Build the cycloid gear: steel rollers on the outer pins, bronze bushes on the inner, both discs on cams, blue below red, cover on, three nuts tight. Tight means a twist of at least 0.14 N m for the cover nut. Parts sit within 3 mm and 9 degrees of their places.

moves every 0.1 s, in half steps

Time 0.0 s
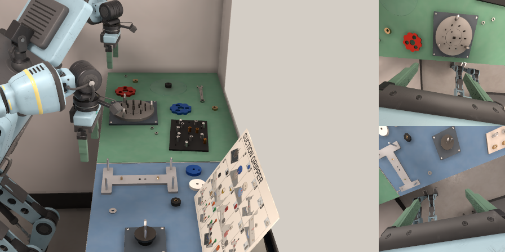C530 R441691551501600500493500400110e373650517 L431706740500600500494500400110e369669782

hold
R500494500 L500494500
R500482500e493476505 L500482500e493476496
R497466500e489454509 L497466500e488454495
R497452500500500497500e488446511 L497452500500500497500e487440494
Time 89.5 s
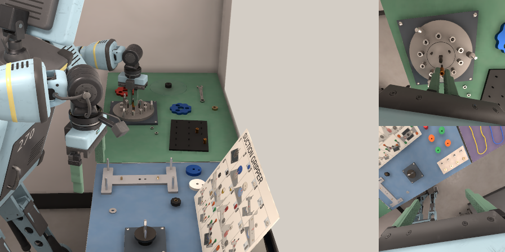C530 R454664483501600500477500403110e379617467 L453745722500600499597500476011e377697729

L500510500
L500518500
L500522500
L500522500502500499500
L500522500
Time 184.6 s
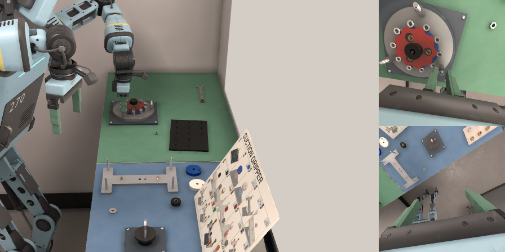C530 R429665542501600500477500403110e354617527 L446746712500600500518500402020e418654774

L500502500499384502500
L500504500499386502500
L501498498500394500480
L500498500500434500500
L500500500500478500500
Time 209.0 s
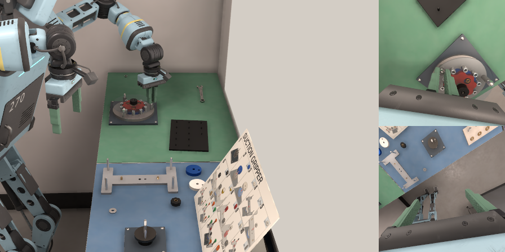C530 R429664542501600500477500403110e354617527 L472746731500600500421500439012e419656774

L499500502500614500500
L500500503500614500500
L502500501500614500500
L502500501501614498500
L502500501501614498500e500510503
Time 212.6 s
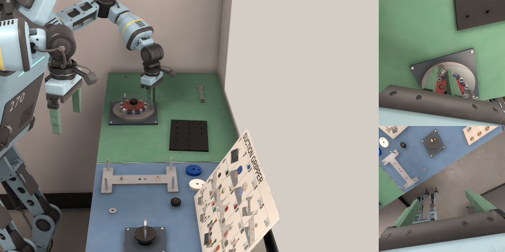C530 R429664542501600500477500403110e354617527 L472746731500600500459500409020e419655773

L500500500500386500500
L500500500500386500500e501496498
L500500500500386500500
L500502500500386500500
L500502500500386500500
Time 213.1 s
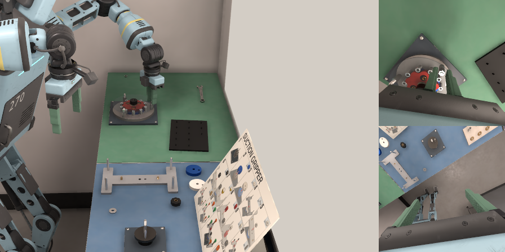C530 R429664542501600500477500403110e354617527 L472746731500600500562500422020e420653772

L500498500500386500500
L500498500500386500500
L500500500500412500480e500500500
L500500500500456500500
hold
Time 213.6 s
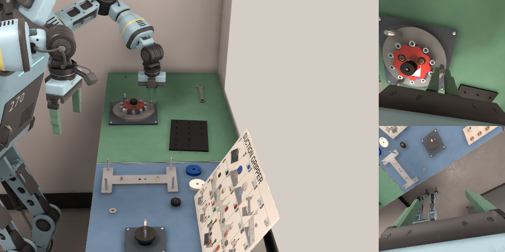C530 R429665542501600500477500403110e354617527 L472746731500600500600500505012e420652772

hold
L500500500500528500500
L500500500500574500500
L500500500500604500500
L500500500500614500500
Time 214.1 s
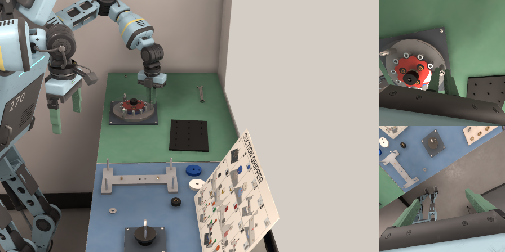C530 R429664542501600500477500403110e354617527 L472746731500600500592500460012e420652772

L500500500500614500500
L500500500500614500500
L500500500500614500500
L500500500500614500500
L500500500500616500500
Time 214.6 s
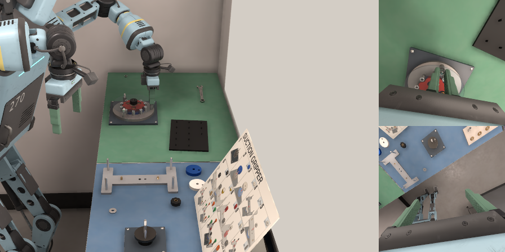C530 R429664542501600500477500403110e354617527 L472746731500600500507500400012e419654773

L500500500500614500500
L500500500500614500500
L500500500500614500500e498514506
L499500502500614500500
L499500502500614500500
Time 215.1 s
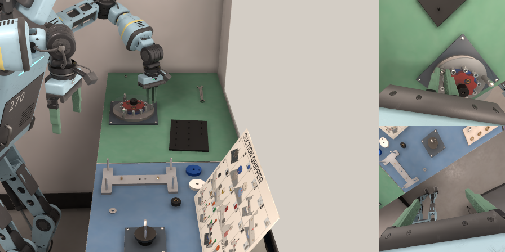C530 R429664542501600500477500403110e354616527 L472746731500600500421500439012e418656774

L502500501500614500500
L502500501500616500500
L502500501500616500500
L502500501500614500500
L502500501501614498500
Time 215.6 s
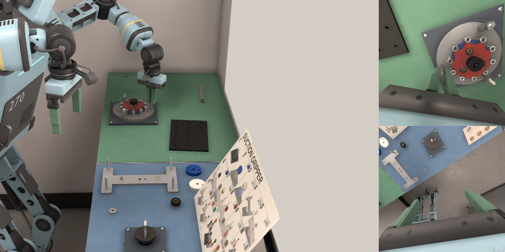C530 R429664542501600500477500403110e354617527 L472746731499600500415500552012e419657774

L502500501501614498500e497508505
L502500501500614500500
L502500501500614500500
L502500501500614500500
L502500501498614499500
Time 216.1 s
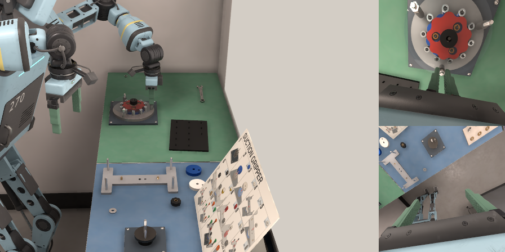C530 R429664542501600500477500403110e354617527 L472746731500600500507500600012e418658775

L502500501498588499500
L502500501500542500500
hold
hold
L503500500500500500514
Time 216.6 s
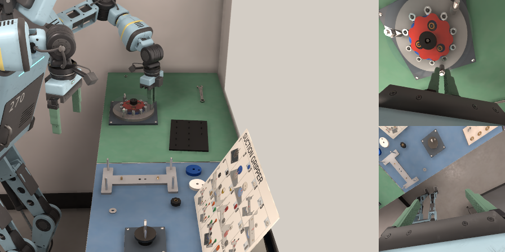C530 R429664542501600500477500403110e354617527 L472746731500600500545500589012e418658775

L503500500500500500508
hold
hold
L498500499501492498500
L498500499501450498500
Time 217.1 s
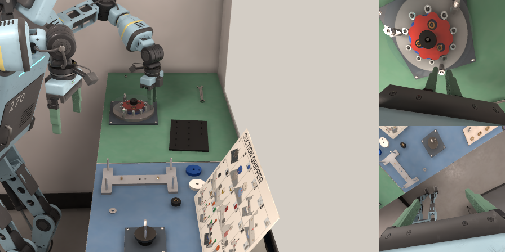C530 R429664542501600500477500403110e354617527 L472746731500600500544500590020e418658775

L500500500500408500500e500502503
L500500500500390500500
L499502502500386500500
L500500500500386500500
L500500500500386500500
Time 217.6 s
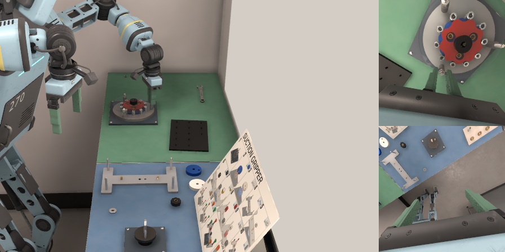C530 R429665542501600500477500403110e354617527 L472746731500600500448500586020e418658775

L500500500500386500500
L500500500500386500500
L500500500500386500500e499502502
L500500500500386500500
L500500500500386500500
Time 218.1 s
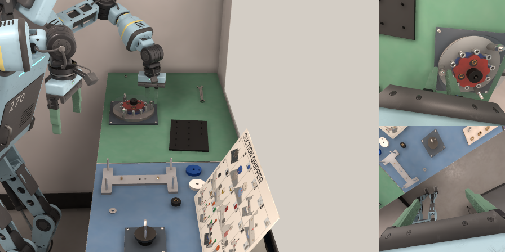C530 R429665542501600500477500403110e354617527 L472746731500600500400500494020e418657774

L500498500500384500500
L500500500500384500500
L500500500500386500500
L500500500500386500500
L500500500500386500500
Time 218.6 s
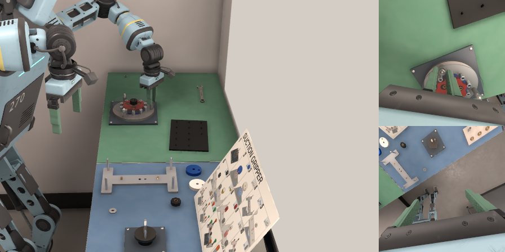C530 R429664542501600500477500403110e354617527 L472746731500600500460500408020e419655773

L500500500500386500500e499500502
L500500500500386500500
L500500500500386500500
L500502500500384500500
L500500500500386500500
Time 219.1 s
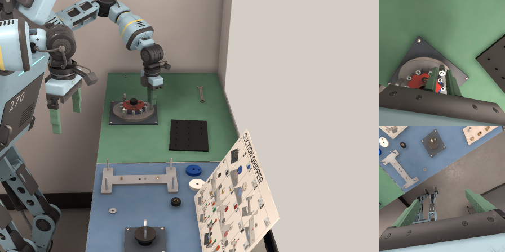C530 R429665542501600500477500403110e354617527 L472746731500600500553500415020e420654773

L500500500500386500500
L500500500500386500500
L500500500500394500480
L500498500500434500500
L500498500500476500500
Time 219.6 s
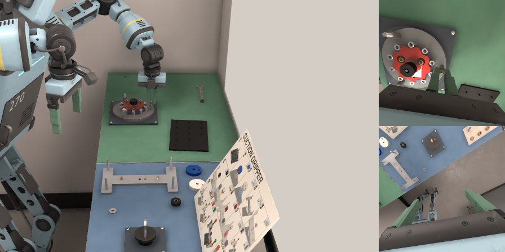C530 R429664542501600500477500403110e354617527 L472746731500600500600500504012e420651771

hold
L500500500500508500500
L500500500500550500500
L500500500500592500500
L500500500500610500500
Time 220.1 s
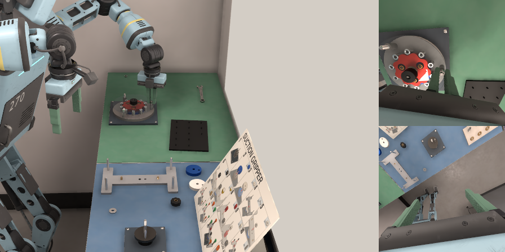C530 R429664542501600500477500403110e354617527 L472746731500600500595500470012e420652772

L500500500498614499500
L500500500500614500500
L500500500500614500500e494510508
L500500500500614500500
L500500500500616500500
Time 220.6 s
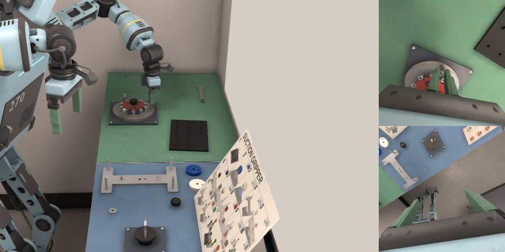C530 R429665542501600500477500403110e354617527 L472746731500600500517500402012e419654773

L500500500500614500500
L500500500500614500500
L500500500500614500500
L499500502500614500500
L499500502500614500500e495510507
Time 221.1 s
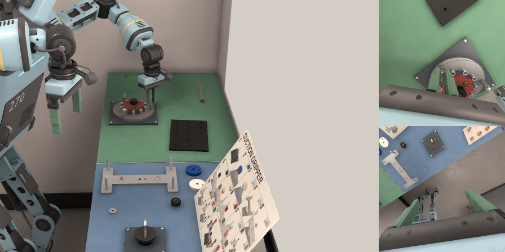C530 R429664542501600500477500403110e354617527 L472746731500600500421500439012e419656774

L499500502500614500500
L502500501500614500500
L502500501500616500500
L502500501501616498500
L502500501501614498500
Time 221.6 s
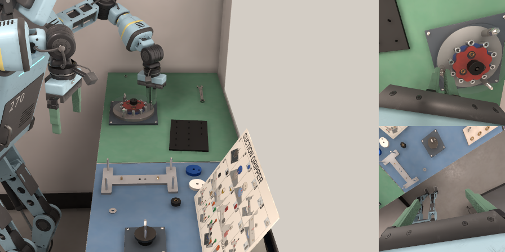C530 R429664542501600500477500403110e354617527 L472746731500600500405500533012e419657774

L502500501500614500500
L502500501500614500500e498510506
L502500501500614500500
L502500501498614499500
L502500501498614499500
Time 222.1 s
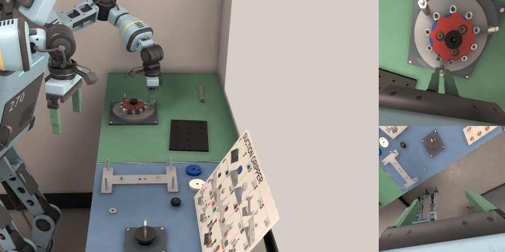C530 R429664542501600500477500403110e354617527 L472746731500600500496500600012e418659775

L502500501500606500500
L502500501500568500500
hold
hold
hold
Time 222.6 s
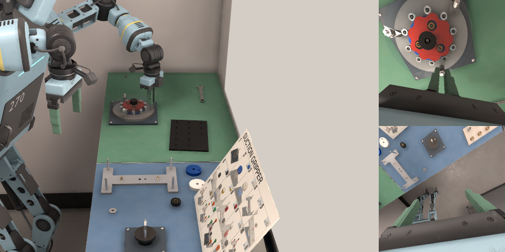C530 R429664542501600500477500403110e354617527 L472747731500600500546500589012e418659775

L503500500501500498514
L503500500501500498508
L500500500
hold
L498500499500472500500
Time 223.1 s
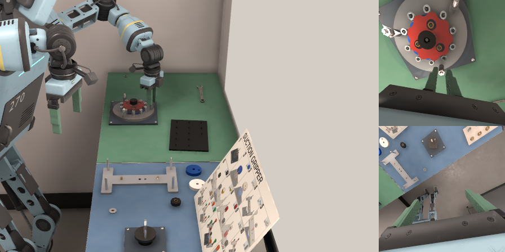C530 R429664542501600500477500403110e354617527 L472746731500600500546499589020e418659775

L500500500500426500500
L500500500500396500500
L500500500500386500500e500502503
L500500500500386500500
L500500500500386500500
